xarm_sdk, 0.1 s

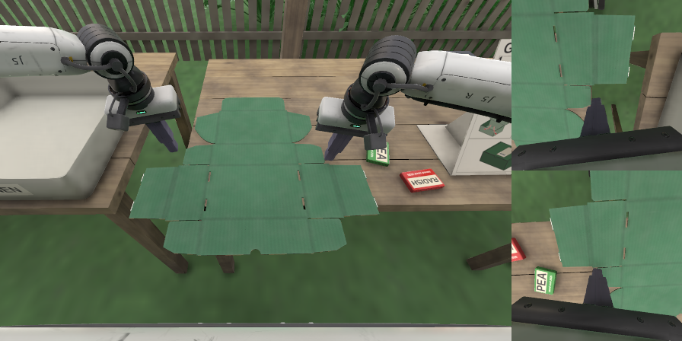R 508 -184 849, 23 0 -97, 18 98 4, 0. L 538 214 847, 18 -6 -98, -16 98 -9, 0. Base. Head 0 53. Camera 145 0 1261, 60 0 -80, 0 -100 0
right.set_servo_cartesian([507.9, -184.3, 848.8, 177.4, 12.8, 169.2])
right.set_gripper_position(0)
left.set_servo_cartesian([538.5, 213.5, 846.6, -174.9, 9.4, -169.8])
left.set_gripper_position(0)
base.move(0.0, 0.0, 0.0)
head.move(0.0, 52.8)

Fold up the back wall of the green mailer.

right.set_servo_cartesian([486.3, -167.4, 846.9, 175.5, 10.3, 159.8])
right.set_gripper_position(2)
left.set_servo_cartesian([544.1, 212.1, 848.6, -171.9, 5.0, -161.9])
left.set_gripper_position(1)
base.move(-0.1, 0.0, 0.0)
